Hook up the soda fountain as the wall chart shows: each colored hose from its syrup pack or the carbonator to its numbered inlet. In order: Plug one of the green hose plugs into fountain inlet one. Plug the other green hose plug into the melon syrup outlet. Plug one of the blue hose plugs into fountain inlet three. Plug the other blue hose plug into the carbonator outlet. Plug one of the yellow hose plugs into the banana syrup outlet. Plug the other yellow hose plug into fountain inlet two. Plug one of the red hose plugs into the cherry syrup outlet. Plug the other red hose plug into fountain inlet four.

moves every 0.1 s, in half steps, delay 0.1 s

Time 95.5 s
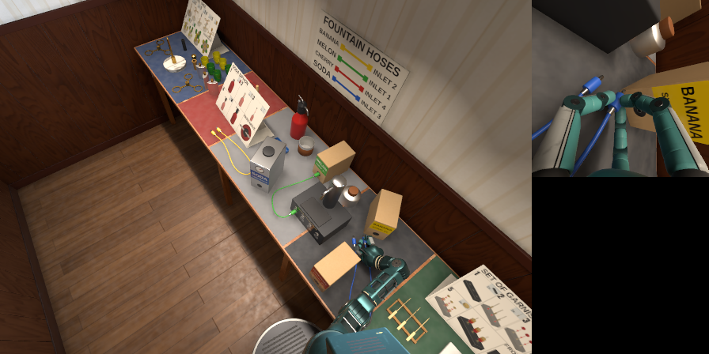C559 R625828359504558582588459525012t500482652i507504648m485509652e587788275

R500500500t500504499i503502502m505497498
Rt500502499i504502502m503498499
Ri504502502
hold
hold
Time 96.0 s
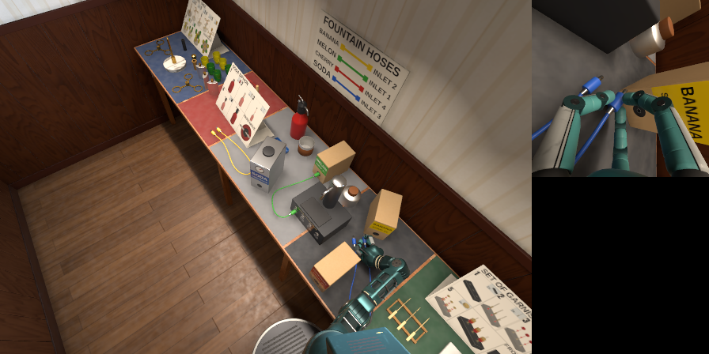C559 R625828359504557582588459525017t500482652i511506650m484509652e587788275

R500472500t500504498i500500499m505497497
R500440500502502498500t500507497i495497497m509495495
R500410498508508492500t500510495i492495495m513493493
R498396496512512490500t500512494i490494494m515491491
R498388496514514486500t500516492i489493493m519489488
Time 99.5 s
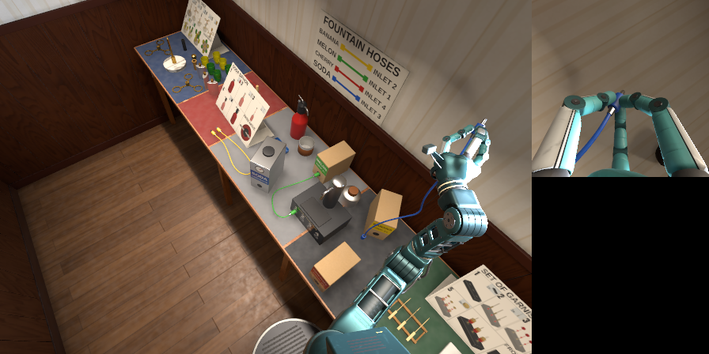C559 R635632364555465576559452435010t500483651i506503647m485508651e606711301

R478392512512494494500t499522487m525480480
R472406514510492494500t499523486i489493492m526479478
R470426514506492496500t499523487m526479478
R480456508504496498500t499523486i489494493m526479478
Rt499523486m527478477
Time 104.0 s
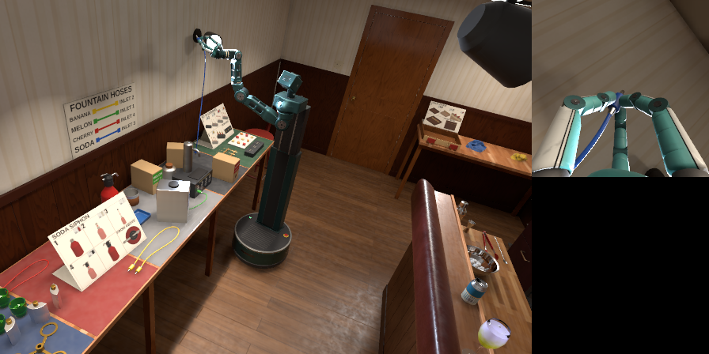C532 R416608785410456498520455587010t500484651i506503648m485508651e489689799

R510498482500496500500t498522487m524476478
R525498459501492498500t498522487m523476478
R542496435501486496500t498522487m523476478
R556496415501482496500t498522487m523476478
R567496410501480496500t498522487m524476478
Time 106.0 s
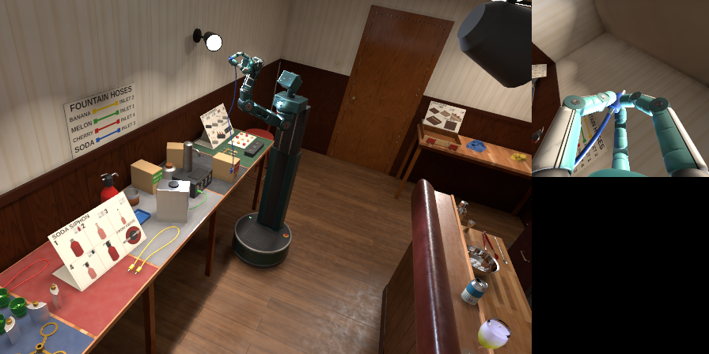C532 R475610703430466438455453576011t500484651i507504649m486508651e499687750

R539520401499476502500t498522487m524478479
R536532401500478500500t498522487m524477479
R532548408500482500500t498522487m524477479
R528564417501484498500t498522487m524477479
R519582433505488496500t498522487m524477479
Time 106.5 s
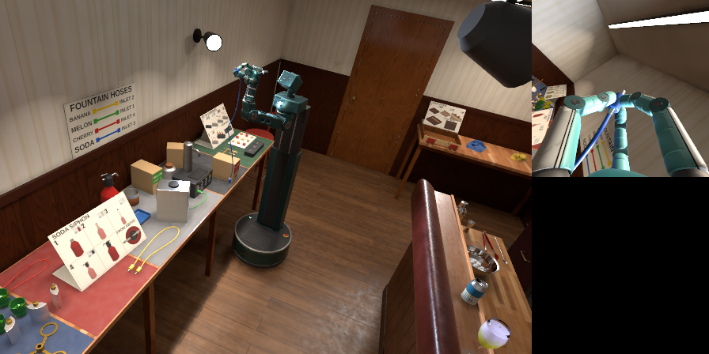C532 R485619677443465426442453567011t500484651i507504648m486508651e506695733

R512594450508490496500t498522487m524477479
R507602466508494496500t498522487m524477479
R504606476509498494500t498522487m524477479
R501608484510500492500t498522487m524477479
R501610488511502491500t498522487m524477479
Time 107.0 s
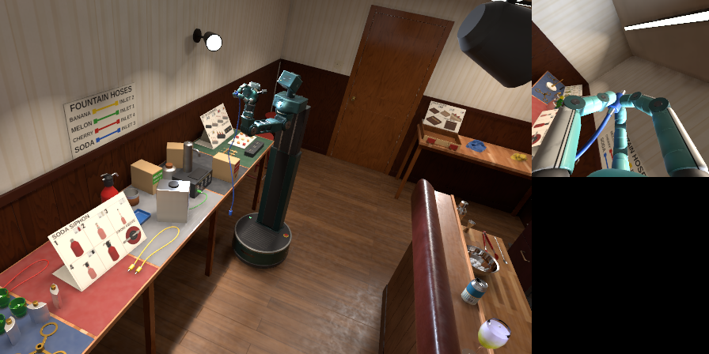C532 R487645666446473420436452560011t500484651i507504648m486508651e509716724

R500610493514504490500t498522487m524477479
R501610498514506490500t498522487m524477479
R501610503512508489500t498522487m524477479
R499610504512508489500t498522487m524477479
R498610506512510489500t498522487m524477479
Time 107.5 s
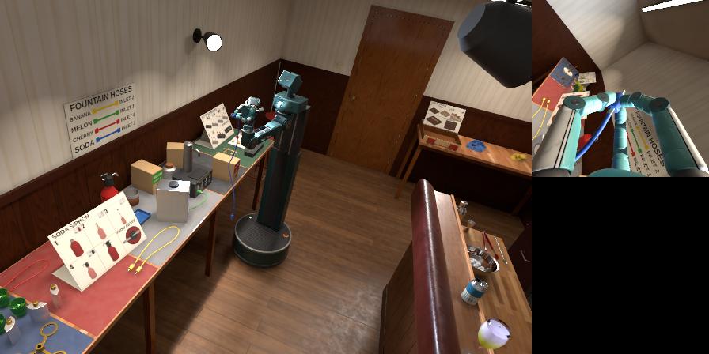C532 R487675665440487421435451558011t500484651i507504648m486508651e512738723

R499610509512512489500t498522487m524477479
R500610514512512486500t498522486m524477478
R499608516512514486500t498522486m524477478
R498606521512516486500t498523487m525476478
R499606523513516485500t498524486m527475476
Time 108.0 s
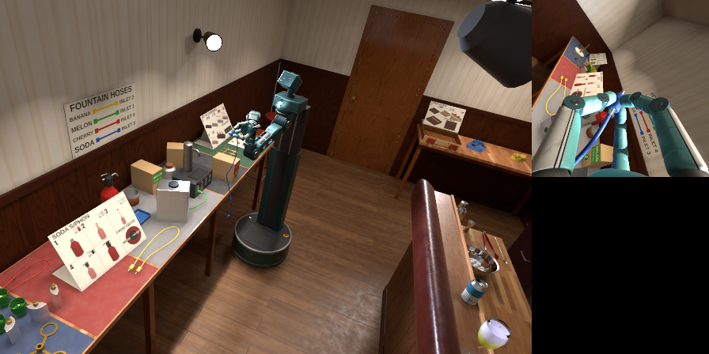C532 R487705668431502428436452560010t500484651i507504648m486508651e519759726

R497608525511518484500t498519489i498499499m521478482
R496606527511522484500t498519490i497499499m521478483
R497606529511524484500t498519490i499500500m520479483
R497604532510524482500t498520489i498499499m522478481
R495604535509526484500t498520489i499500499m521478482
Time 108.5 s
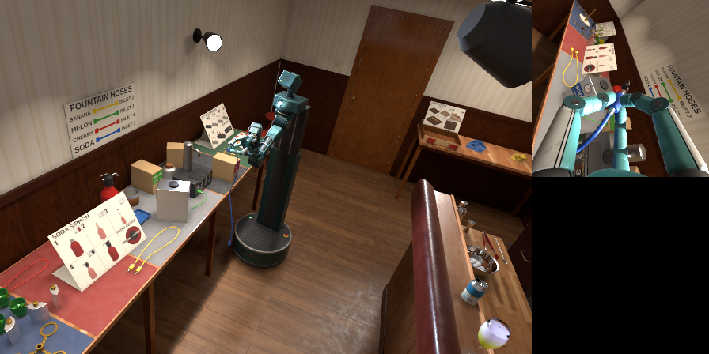C532 R486734676420519443441455567011t500483651i507504649m486508651e529777733

R494602537510526485500t498519489m521479482
R491602538510528485500t498519490m521479483
R491602538507530486500t498520489i498499500m522478482
R490602539506532487500t498520488i497499499m522478481
R489602541507532490500t498520488m522478481
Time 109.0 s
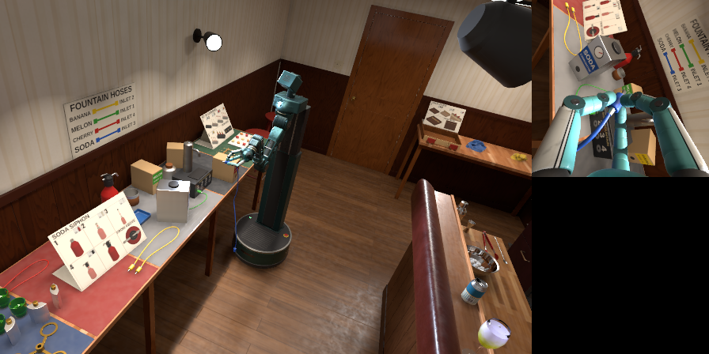C532 R483762687412534466453457577011t500483651i507504649m486508651e540792744

R487600540506532492500t498520489m522478481
R486602541507532493500t498520489i498499499m522478481
R483602542506532495500t498521489i497499499m522478481
R482600541505532496500t498521489m522478481
R477602540505532496500t498520489i498499499m522478481
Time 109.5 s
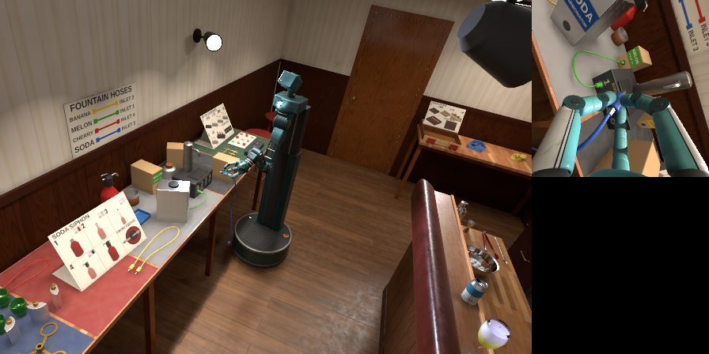C532 R479789699409541495475455586011t500484651i507504649m486508651e551801758

R476600539505530496500t498520489i496498498m521478482
R473600540506530499500t498522487i493497496m524477479
R468598539504530501500t498524486i491495495m526476477
R463596540504528501500t498523486i492496495m525476478
R457594541504524501500t498522487m524477479
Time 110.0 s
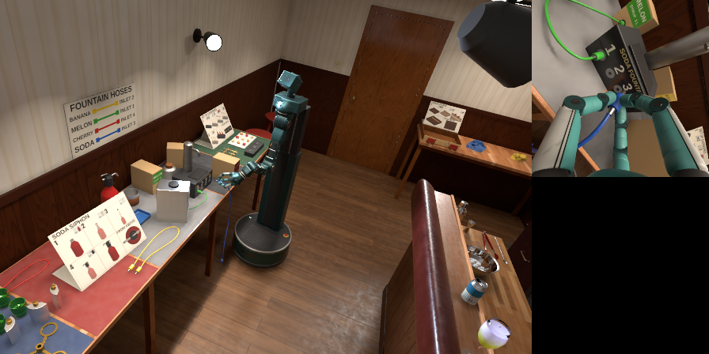C532 R472815710412542523499451587010t500484651i507504648m486508651e555804766

R456576535503518502500t498522487i493497496m523477479
R457554527502512501500t498522487m523477479
R470528516t498522487m524477479
R485510507500500500500t498521488i494497497m523477480
Rt498519489i497499498m520478482
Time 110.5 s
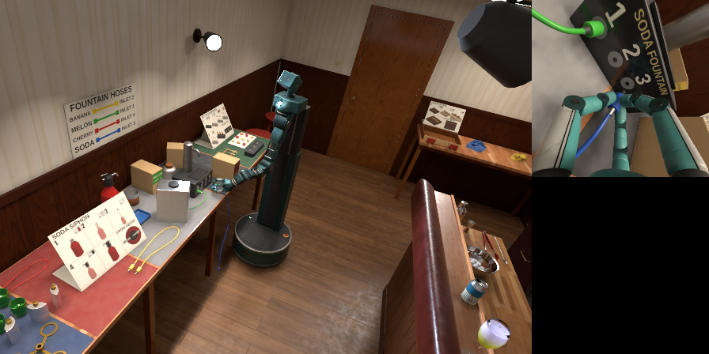C532 R463830717415540534511449585010t500484651i507504648m486508651e552804766

R500500500t498516492i500501500m516481487
Rt498517491m517481486
Rt498518490i499500500m520480484
R500500500t498519490m520479484
Rt498519490i498499500m520479484
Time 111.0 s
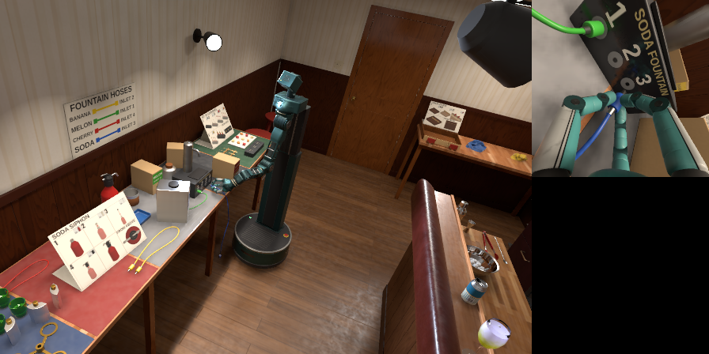C532 R462831717415540534510449585011t500483651i507504649m486508651e552804766

Rt498519489m520479483
Rt498518490i499500499m519480484
Rt498516491i499500499m517481486
Rt498517491m518481486
Rt498518490i499500500m519480485
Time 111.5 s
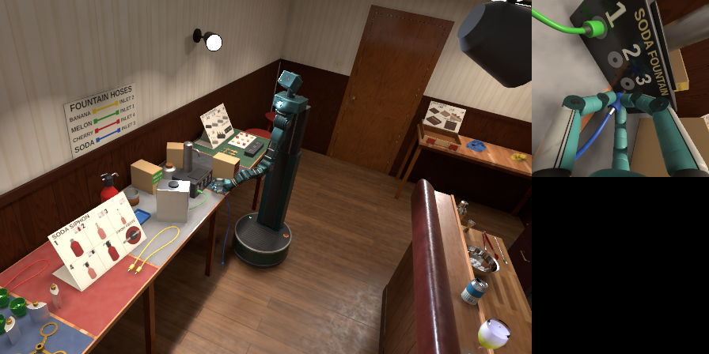C532 R462831717415540534510449585011t500483651i507504648m486508651e552804766

Rt498519490i498499500m520480484
Rt498519490m520479484
Rt498519490m520480484
Rt498517491i499500499m517481486
Rt499515492m515482488
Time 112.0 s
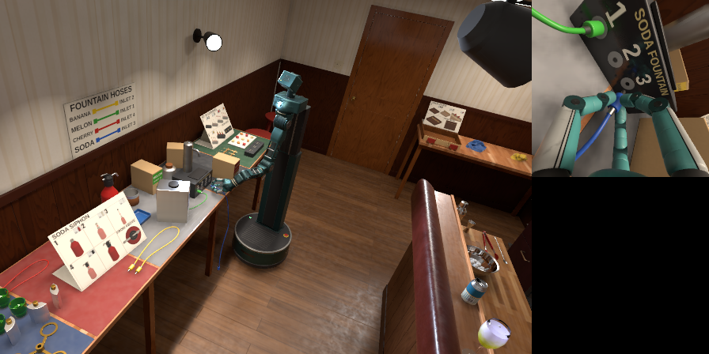C532 R462831717415540534510449585011t500483651i507504649m486508651e552804766

Rt499516492m516482488
Rt499517491m518481486
Rt499518490m519480485
Rt499518490m519480484
Rt499518490m519480484
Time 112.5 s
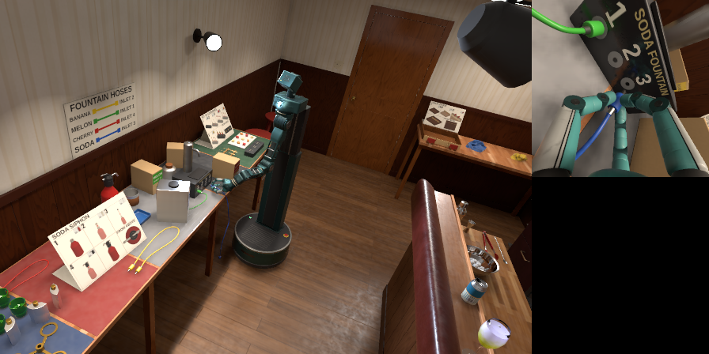C532 R462831717415540534510449585011t500483651i507504649m486508651e552804766

Rt499518490i498499499m519480484
Rt499518490m519480484
Rt499519490m519480484
Rt498519490m519480484
Rt498519489m519480484
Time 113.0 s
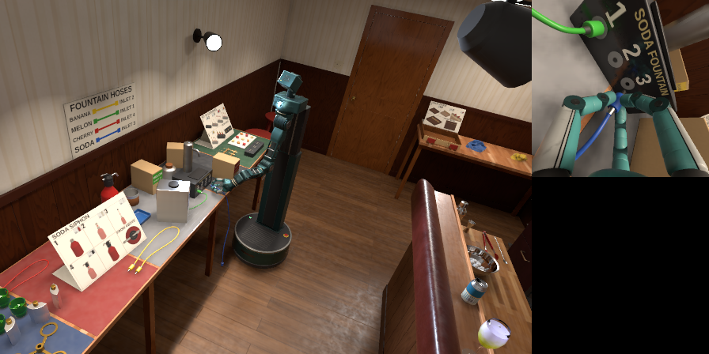C532 R462831717415540534510449585011t500483651i507504649m486508651e552804766

Rt498519490m519480485
Rt498518490m519480485
Rt498519489m519480484
Rt498519490m519480485
Rt498519490m519480485
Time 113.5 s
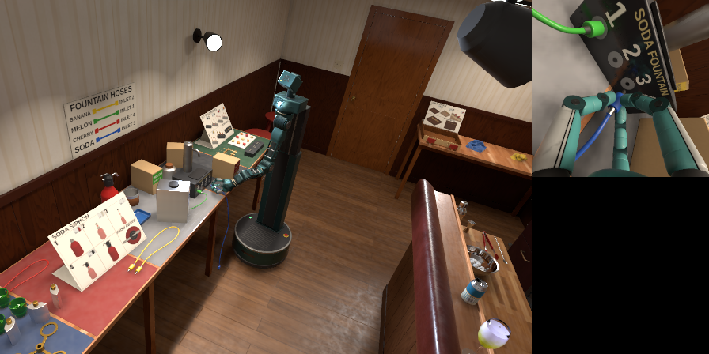C532 R462831717415540534510449585011t500483651i507504649m486508651e552804766

Rt498519490m519479484
Rt498519489m519479484
Rt498519489m519480484
Rt498519490m519480485
Rt498519490m519479484
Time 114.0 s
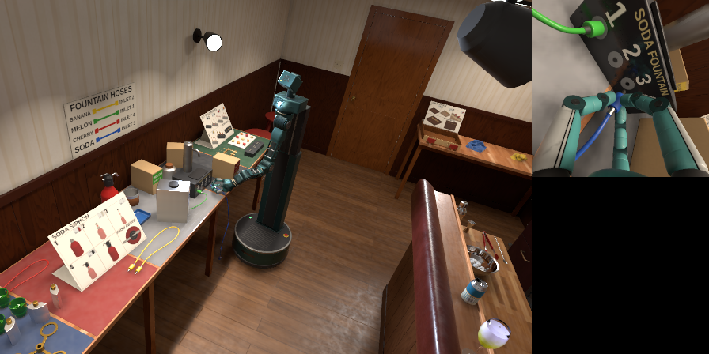C532 R462831717415540534510449585011t500484651i507504649m485508651e552804766

Rt498519490m520479484
Rt498519489m520479484
Rt498519489m519479484
Rt498519489m519480484
Rt498519490m519479484
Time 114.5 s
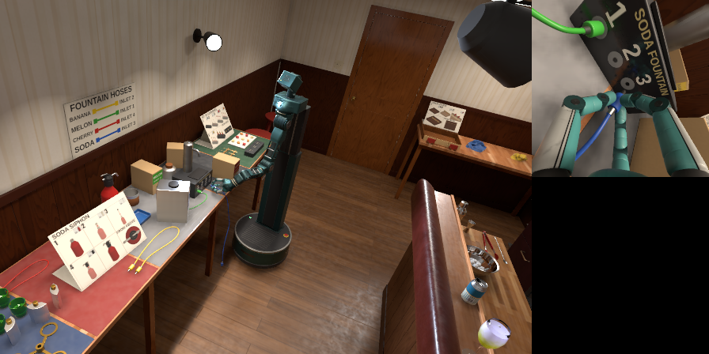C532 R462831717415540534510449585011t500484651i507504649m486508651e552804766

Rt498519490m520479484
Rt498519490m520479484
Rt498519489m520479484
Rt498519489m519479484
Rt498519489m519479484
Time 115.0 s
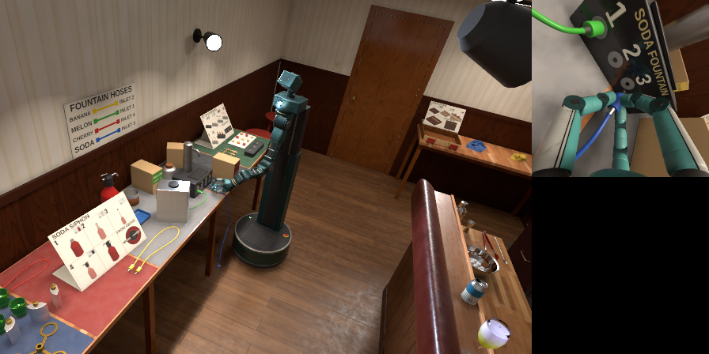C532 R462831717415540534510449585011t500483651i507504649m486508651e552804766

Rt498519490m519479484
Rt498519490m520479484
Rt498519490m520479484
Rt498519489m520479484
Rt498519489m519479484
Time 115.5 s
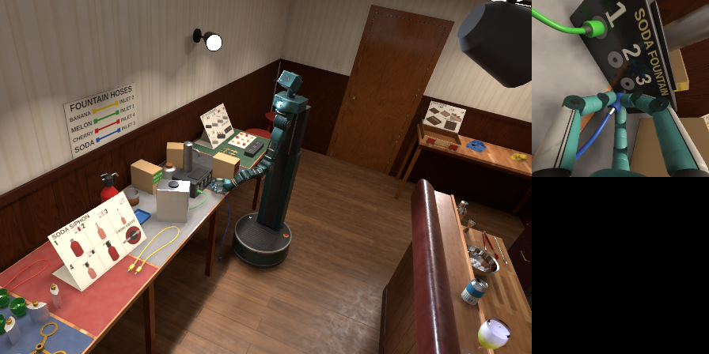C532 R462831717415540534510449585011t500483651i507504649m486508651e552804766

Rt498519489m519480484
Rt498519490m519480484
Rt498519490m520479484
Rt498519490m520479484
Rt498519490m520479484
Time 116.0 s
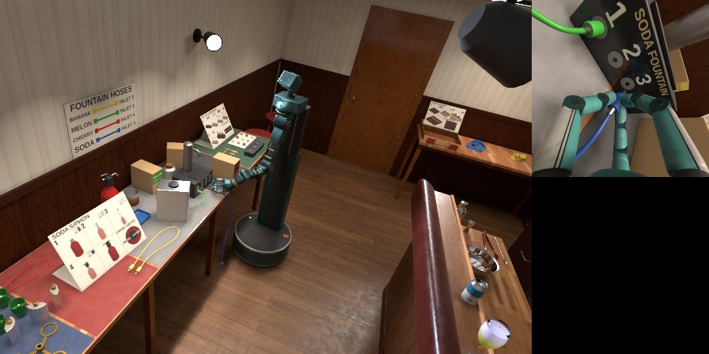C532 R462831717415540534510449585011t500483651i507504649m486508651e552804766

R497500501501500498500t498519489m519479484
R489498505502500494500t498519490m519480485
R481496506503500488500t498519490m519480485
R477496506505500486500t498519490m519480485
R478498507503498488500t498518490m519480485
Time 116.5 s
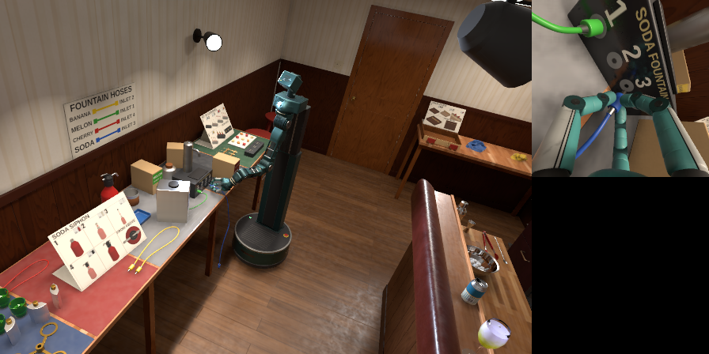C532 R460830718417544535507447585011t500483651i507504649m486508651e550803765

R484498506t498518490m519480485
R488500507t498518490m519480485
R492500504t498519490m519480485
R493500503t498519490m519480485
R493500503t498519490m519480485
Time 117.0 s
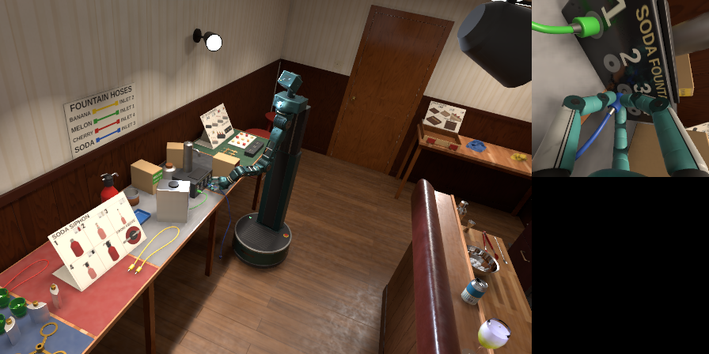C532 R456830720419547534504446584011t500483651i507504648m486508651e547802764

R495502504t498518490m519480485
R495502504t498518490m519480485
R493500503t498519489i497498498m519480484
R494498501t498519490i498499499m519480485
R494498501t498519490m519480485
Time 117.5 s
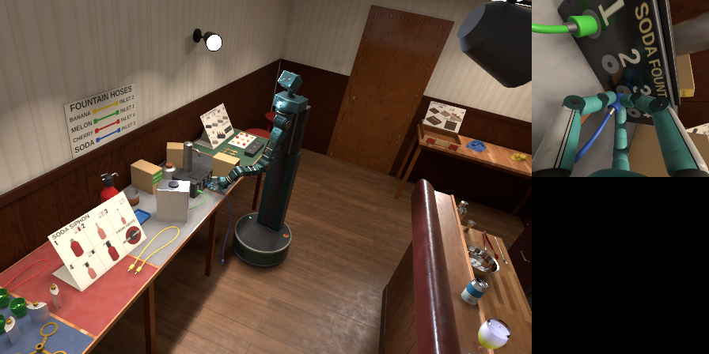C532 R455831720419547535504446584011t500484651i507504648m485508651e547802764

Rt498521488i496497497m522478482
Rt498523486i492496495m524477479
Rt498525484i490494493m527476476
Rt498525484m527476476
Rt498524485i489494493m526476477
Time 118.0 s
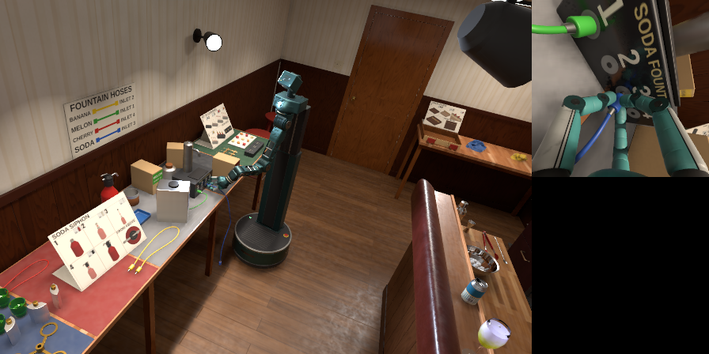C532 R455830721419547534504446584010t500484651i506504648m486508651e546802764

Rt498524485i488493492m526476476
Rt498525485m527475476
R494500501491500503500t498525484m527475476
R491502506477500509500t498525485m526476477
R488502511467500513500t498524485i489494493m526476477
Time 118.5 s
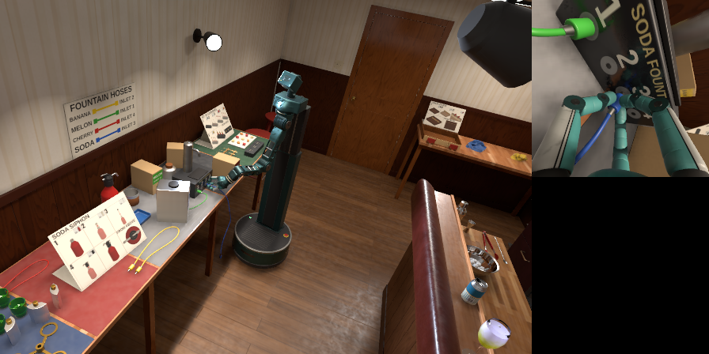C532 R454830721418547533505450586010t500484651i506503648m486508651e547802765

R484504513464500514500t498524485m526476477
R481506514464500514500t498525485m526476477
R482506512464500514500t498526484m527475476
R482506509484500506500t498526483m527475476
R477506506512500496500t498525484m527475476
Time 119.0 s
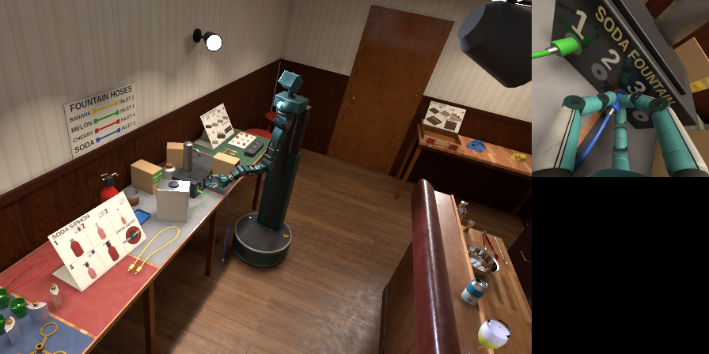C532 R453830722413545518510480597010t500484651i506503647m485508651e552806773

R476506503531500490500t498525485m527475476
R477506501535500488500t500524486i479488482
R483504500524500490500
R490502500511500495500
hold
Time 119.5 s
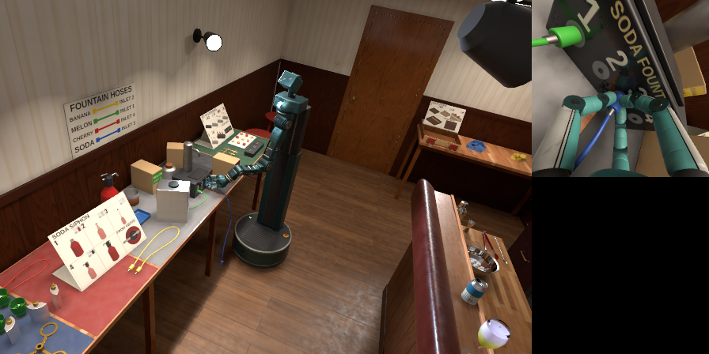C532 R452830722416547528507459591010t500484651i506503647m485508651e548804768

hold
hold
hold
hold
R494502501
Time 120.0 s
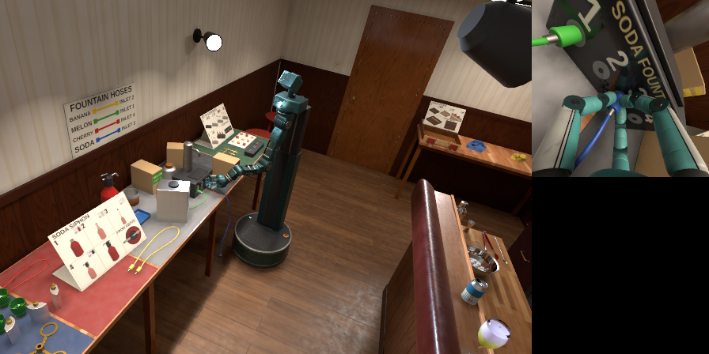C532 R452830722416547528507459591010t500484651i506503647m485508651e548804768

R498500499
R501500498
hold
R500500500
R498500499t500517491i486492490m523487486
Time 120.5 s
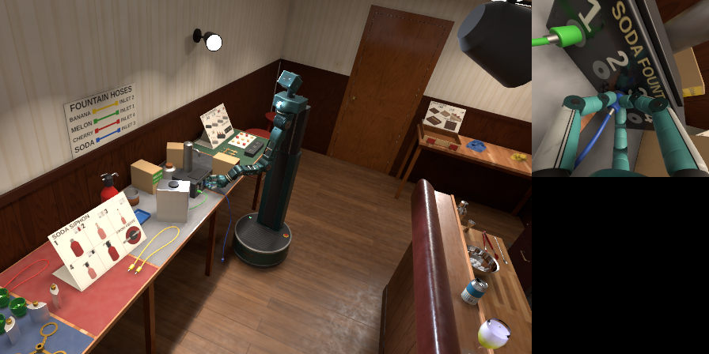C532 R452830722416547528507459591009t500484651i505503647m485508651e548804768

Rt500506497i495497497m508495496
Rt500499500i501500500m500500499
R502500497t500499500i501501500m499500500
R509500497t500501500i501500500m501499500
R522496493t500500499i501501500m501499499
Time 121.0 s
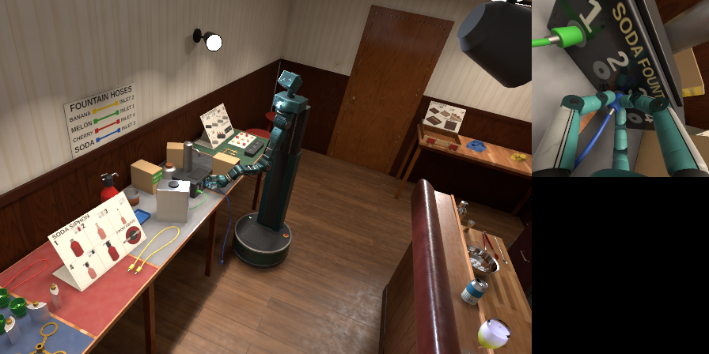C532 R452830722416547528507459591013t500482651i506503647m483510652e548804768

R531490490t500497499i504502500m499501499
R540474484t500496499m498501499
R543464483t500497500i507504502
R532474488t500498501i509505504m498501501
R512490496t500498501i509505504m498501501
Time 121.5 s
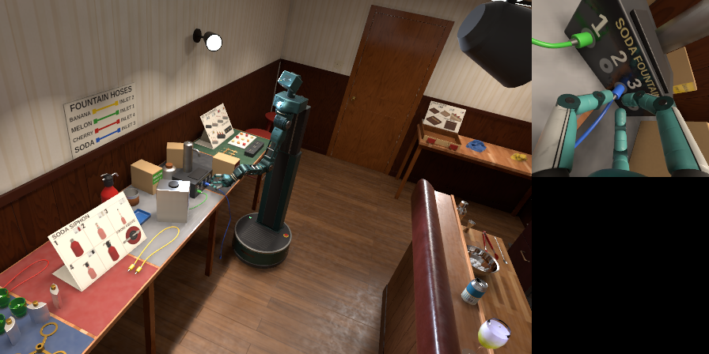C532 R461825718416547528507459591021t500478650i511507648m481511651e551804768

Rt500498501i507504503m498501501
Rt500498501
R500500500t500499501i503502501
Ri502501501
hold
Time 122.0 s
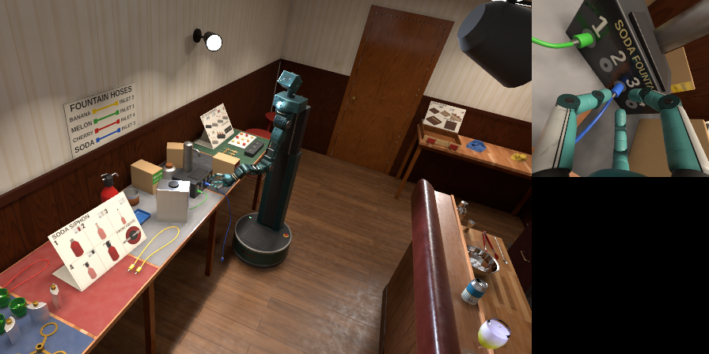C532 R462824718416547528507459591031t500476652i520512652m480512652e552805768

hold
hold
hold
hold
hold
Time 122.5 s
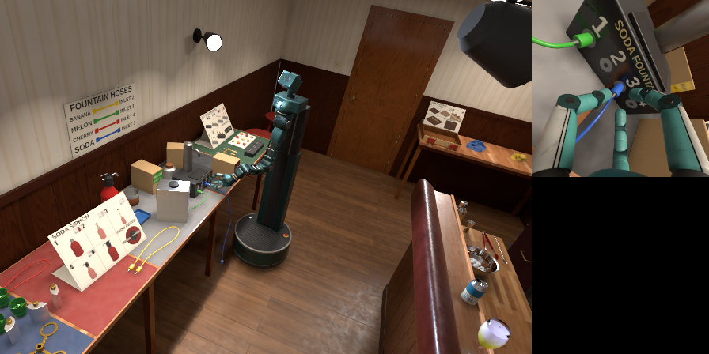C532 R462824718416547528507459591031t500476652i521512652m479512652e552805768

hold
hold
hold
hold
hold
